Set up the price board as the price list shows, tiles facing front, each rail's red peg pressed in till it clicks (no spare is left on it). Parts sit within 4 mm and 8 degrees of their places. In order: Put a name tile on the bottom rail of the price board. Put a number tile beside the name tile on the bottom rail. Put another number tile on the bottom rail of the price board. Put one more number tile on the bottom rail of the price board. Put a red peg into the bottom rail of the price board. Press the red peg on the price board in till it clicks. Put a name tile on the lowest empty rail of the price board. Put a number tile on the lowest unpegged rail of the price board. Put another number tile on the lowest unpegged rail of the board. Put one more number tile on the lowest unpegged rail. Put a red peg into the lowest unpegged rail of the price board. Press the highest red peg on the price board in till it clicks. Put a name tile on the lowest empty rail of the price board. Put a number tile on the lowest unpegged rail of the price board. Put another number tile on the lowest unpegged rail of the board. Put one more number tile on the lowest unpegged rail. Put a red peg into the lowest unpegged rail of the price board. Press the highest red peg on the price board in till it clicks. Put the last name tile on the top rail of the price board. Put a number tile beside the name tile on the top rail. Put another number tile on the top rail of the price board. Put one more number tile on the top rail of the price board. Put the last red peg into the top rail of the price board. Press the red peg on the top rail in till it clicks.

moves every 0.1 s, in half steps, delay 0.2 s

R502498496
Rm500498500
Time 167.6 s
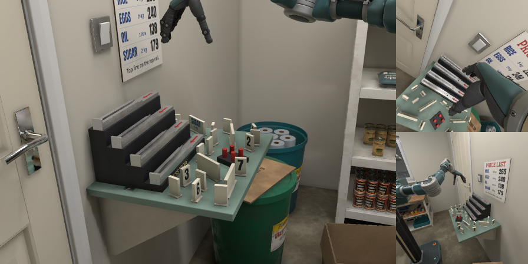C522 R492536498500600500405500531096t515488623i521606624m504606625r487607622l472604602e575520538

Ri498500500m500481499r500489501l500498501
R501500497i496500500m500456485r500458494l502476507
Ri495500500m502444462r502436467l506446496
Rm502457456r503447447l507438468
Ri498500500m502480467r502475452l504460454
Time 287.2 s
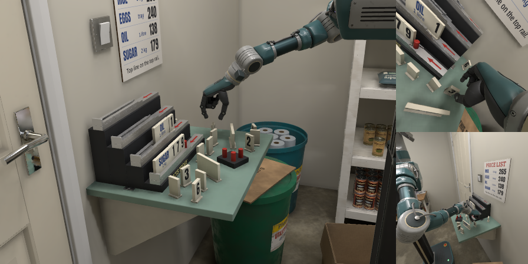C522 R509611564493600502402493519020t515523624i515572625m506543574r490540566l478539559e613542582

hold
R501512497500498500500t500504500i500496500
R499526498498496501500
R499540498498496501500i500496500
R499544498t500503500i500496500
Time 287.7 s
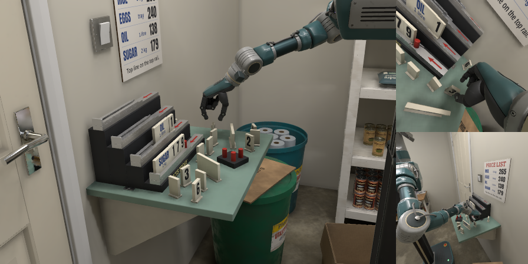C522 R509614564493600502402493518016t515525624i516569625m506543574r490540566l478539559e612543581

R501538497500498500500t500503500i500496500
R502526496i500496500
R501512497t500503500i500495500
Rt500503500i500495500
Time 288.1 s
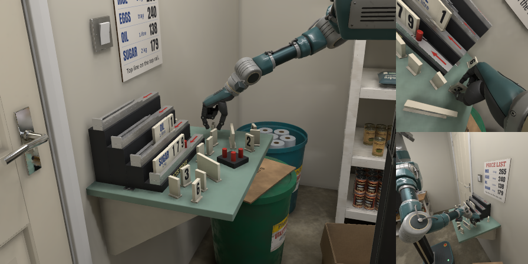C522 R509622564493600501402493516011t515529624i516565625m506543574r490540566l478539559e612546579

Rt500503500i500495500
Rt499503500i500495500
Rt499503500i500495500
Rt499503500i500495500
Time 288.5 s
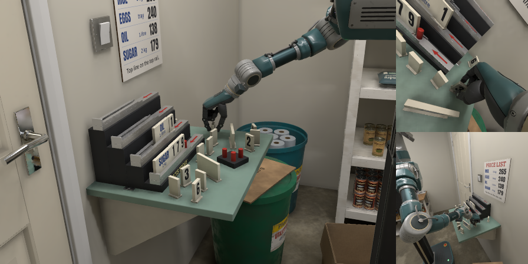C522 R508622564493600501402493516005t515532624i516559626m506544574r490540566l478539559e611547578

Rt500504500i501495500
R502496499i501494499
R502480499t501502500i501496499
R500462496t501506498i501493497m500500498r500501498l501500499
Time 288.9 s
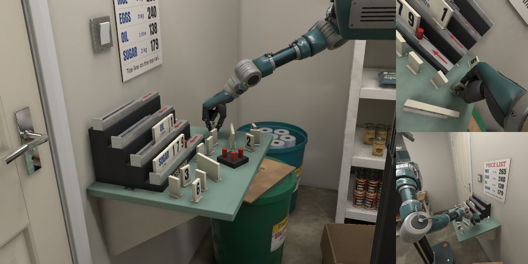C522 R508622564493600501402493516000t515534624i516555626m506544574r490540566l478539559e611547579

R487440482501504502500t502511496i502490496m500500497r500500497l501500497
R473428467501508502500t501512496m500500497
R452428445500512500500t501512496i502489496m500500497r500500497e460524489
R437434431500516500500m500500497r500500497l501500498e438544475
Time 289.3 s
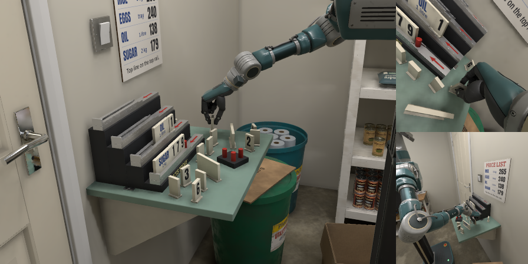C522 R506612561492600501402492519000t515535624i517554625m506544571r490540563l479539557e611545580

R427440423501518502500m500500497l501501498e421556459
R428446427501518502500m500500497r500500497l500501498e414554451
R425462442501516502500t502511497m500500497l500500498e415544453
R427482465500512500500
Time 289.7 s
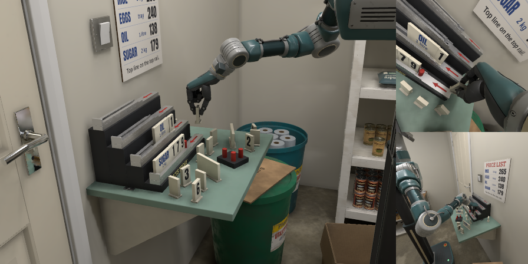C522 R492599547492600502405491531000t515535624i517554626m506544568r490540560l479540555e596556572

R440500485m500500497r500501497l500501498
R458508497
R479508501
Rm500501498r500501499l500501499
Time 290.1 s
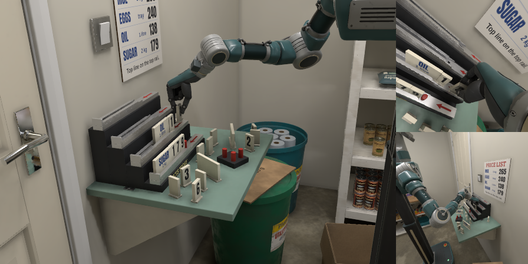C522 R479598543492600503407492536000t515535624i517554626m506544565r490541557l479541552e583560566

R501498497501500502500
hold
Rr499501499
hold
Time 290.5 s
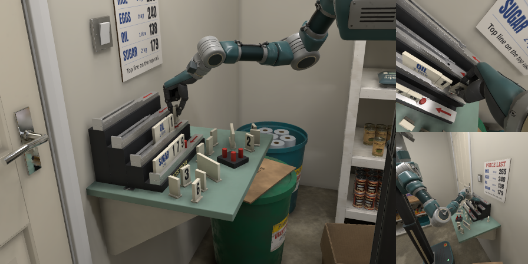C522 R478598543492600503407491536000t515535624i517554626m506545563r490542556l478542551e582560565

hold
R500506496497506499500
R498514492495514499500
R493518481495516499500
R488516470496514498500
R485508460499508498500
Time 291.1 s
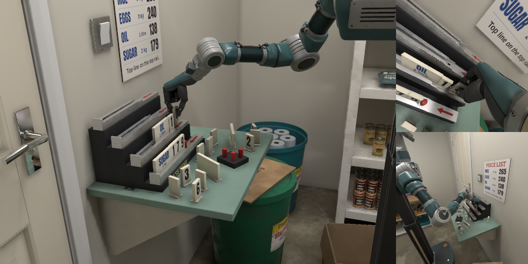C522 R478600542492600501409493541000t515535624i517554626m506545563r490542556l478542551e581562562

R486502457502504499500
R490500464504500500500t503511497r500501500
R494502478506500499500
R498502489
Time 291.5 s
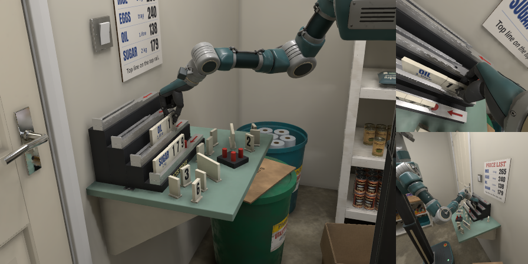C522 R475602535494600501411494546000t515535624i517554626m506545563r490542556l478542551e576565556

hold
hold
hold
Rt501506498i500494498
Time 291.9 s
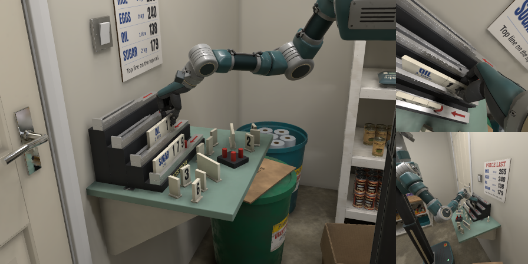C522 R474602533494600503411493546000t515535624i517554626m506545563r490543556l478542551e575565555

R500502496t500499500i500499500
Ri500501500
Rt500498500i500502500
Rt500498500i500502500
Rt501497500i500503500
R501494497t500492500i499510500m500499504r500499502l500498502
